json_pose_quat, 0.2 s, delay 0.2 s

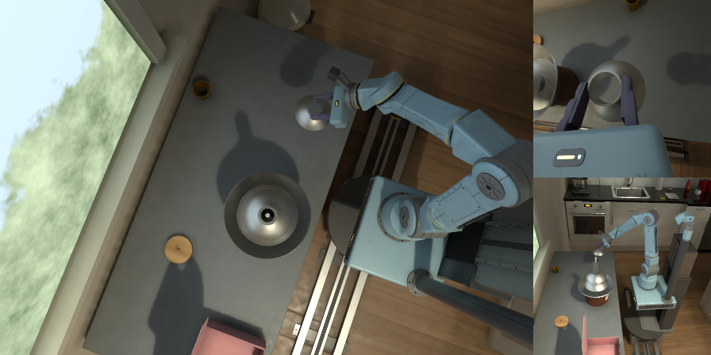R 463 -196 1009, 79 17 -59, 16 -98 -6, 44. Base. Camera 492 143 1950, 3 -10 -99, -94 -33 0
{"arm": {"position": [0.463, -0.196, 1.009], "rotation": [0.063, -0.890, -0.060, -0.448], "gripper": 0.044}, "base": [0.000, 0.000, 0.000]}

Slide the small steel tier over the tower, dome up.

{"arm": {"position": [0.474, -0.119, 1.074], "rotation": [0.094, -0.884, -0.112, -0.445], "gripper": 0.035}}
